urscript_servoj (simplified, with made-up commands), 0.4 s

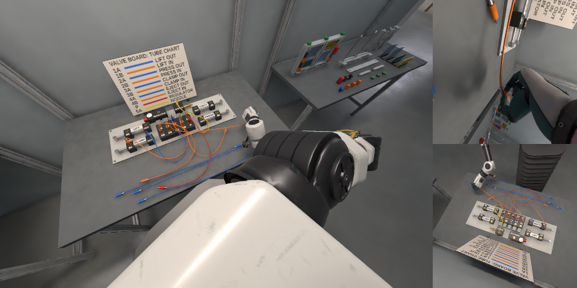R joints -43 54 106 -30 -58 37, 255 -578 78, -9 -85 -52, 99 -4 -12, 3, tips 18 34 106, 18 58 108, 7 45 63, -10 43 56, -22 41 51. Torso joints 429. Base. Head -45 60. Camera 37 -53 695, 35 -35 -87, -71 -71 0
servoj([-0.7558, 0.9354, 1.8462, -0.5269, -1.0115, 0.6461])
rq_move(248)
set_thumb([0.018, 0.034, 0.106])
set_index([0.018, 0.058, 0.108])
set_middle([0.007, 0.045, 0.063])
set_ring([-0.010, 0.043, 0.056])
set_little([-0.022, 0.041, 0.051])
set_torso([0.429])
set_base([0.000, 0.000, 0.0000])
set_head([-0.7837, 1.0468])

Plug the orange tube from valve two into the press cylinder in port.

servoj([-0.5154, 0.7492, 1.9515, -0.4284, -1.1930, 0.1139])
rq_move(255)
set_thumb([0.018, 0.041, 0.103])
set_index([0.020, 0.051, 0.104])
set_little([-0.021, 0.041, 0.052])
set_base([0.000, 0.000, 0.0004])
